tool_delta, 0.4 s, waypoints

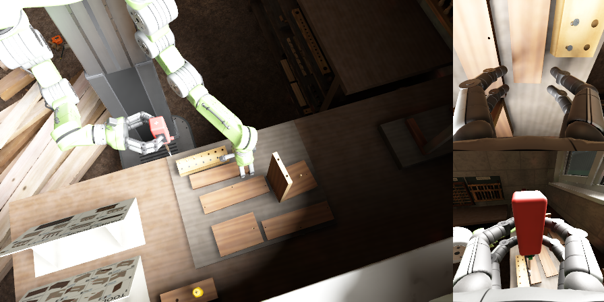R -223 951 455, 98 17 12, 12 0 -99, 35, tips 19 -25 146, 18 26 146, -18 27 146, -18 -24 146. L 36 1327 493, 0 100 0, -30 0 96, 71, tips 18 44 147, 18 -43 147, -18 -43 147, -18 43 147. Base. Camera 2208, -2 92 38, 100 2 0

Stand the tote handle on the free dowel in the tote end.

R501500500500500500485t500539478i500447467m500447467r500551466 L501499532500500500501t500500500i500499500m500500500r500500500 B500500500
